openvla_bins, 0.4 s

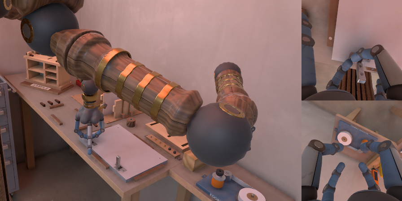R 289 164 999, 20 85 49, -33 -41 85, 65, tips 0 -43 179, 43 0 179, 0 43 179, -43 0 179. L -310 189 1433, -10 91 41, 97 1 22, 2, tips 0 10 163, 133 0 168, -1 -11 163, -134 0 167. Base. Camera 822, 10 -91 -41

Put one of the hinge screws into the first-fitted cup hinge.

128 128 128 128 128 128 86 128 128 128 128 128 128 128 128 128 128 128 128 128 128 128 128 128 128 4 128 130 129 124 128 132 128 125 129 128 128 128 128 128 128
